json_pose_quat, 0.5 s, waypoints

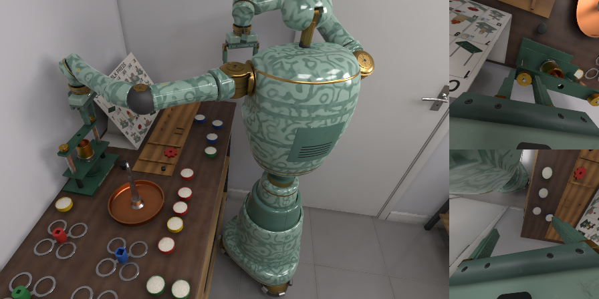R 236 159 374, 0 -1 -100, 0 100 -1, 110. L 209 756 222, 3 2 -100, -93 37 -2, 37. Base. Camera -792 538 892, 71 -23 -67, -28 -96 4
{"right": {"position": [0.236, 0.159, 0.374], "rotation": [0.001, 0.000, -1.000, 0.007], "gripper": 0.110}, "left": {"position": [0.209, 0.756, 0.222], "rotation": [0.018, -0.560, 0.828, 0.000], "gripper": 0.037}, "base": [0.000, 0.000, 0.000]}

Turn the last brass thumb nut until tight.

{"right": {"position": [0.237, 0.158, 0.374], "rotation": [0.001, 0.000, -1.000, 0.000]}, "left": {"position": [0.210, 0.755, 0.222], "rotation": [0.016, -0.358, 0.934, -0.008], "gripper": 0.017}}
